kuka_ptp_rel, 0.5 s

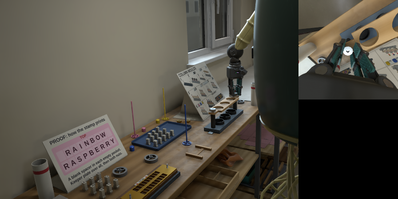R joints 5 114 122 107 105 35 53, 353 -796 128, 0 -1 -100, 85 53 -1, 25. Torso joints 801. Camera 140 784 558, 42 -87 -27, -91 -41 -8

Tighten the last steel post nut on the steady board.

PTP_REL {A1 -10.05, A2 2.38, A3 4.68, A4 -1.07, A5 8.42, A6 -4.70, A7 52.25}
GRIP(11.9)
